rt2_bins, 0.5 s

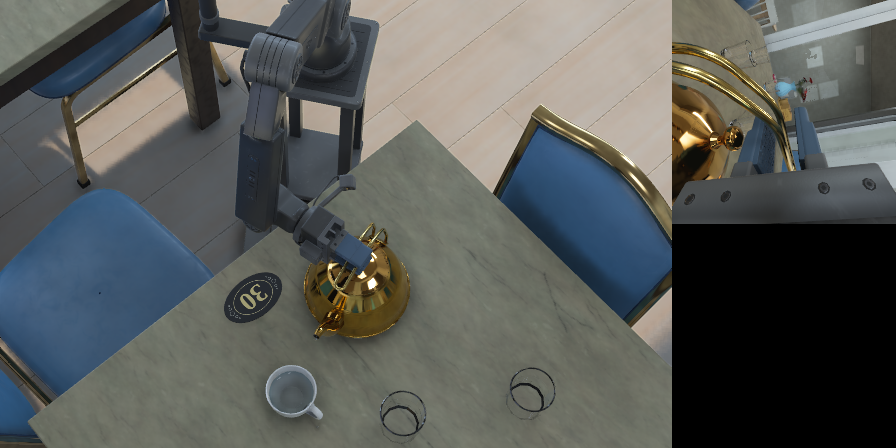R 404 156 940, 39 92 -1, 5 -2 100, 24. Camera 1130 232 2674, -41 -7 -91, -21 98 2

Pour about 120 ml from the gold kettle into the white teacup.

0 115 96 130 127 124 128 82
